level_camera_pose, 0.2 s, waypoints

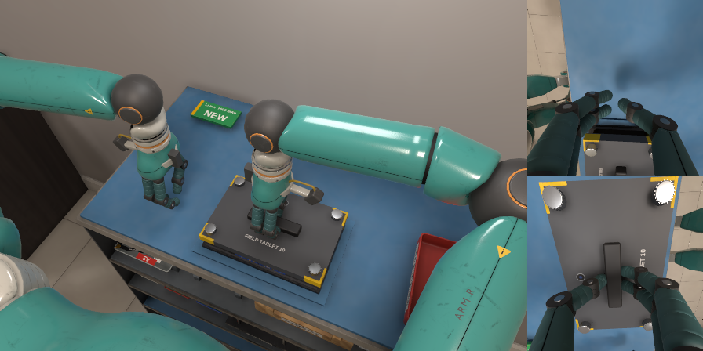R -4 626 384, 0 100 -1, -41 -1 -91, 17, tips 0 -19 145, 12 15 146, -12 14 147. L -194 627 449, 1 100 0, 41 -1 91, 8, tips 0 13 145, 12 -12 147, -12 -12 147. Base. Camera 700, -3 79 61, 100 4 0
R499657346500600499459499409017t500500500i500500500m500500500 L451657362501600500541499591008t500500500i500500500m500500500 B500500500

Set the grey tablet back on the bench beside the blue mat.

R499655346500600499459499409002t500516493i500488495m500487495
